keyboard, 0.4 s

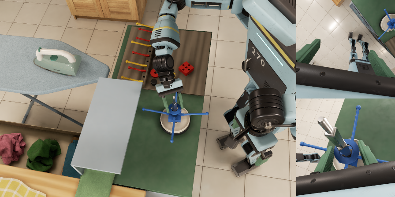R 4 1175 617, 19 71 -68, -96 0 -27, 55. L 200 804 302, 0 100 0, -37 0 93, 110. Base. Camera 1323, -8 87 49, 100 10 0

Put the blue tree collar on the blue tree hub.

R> f13 x9
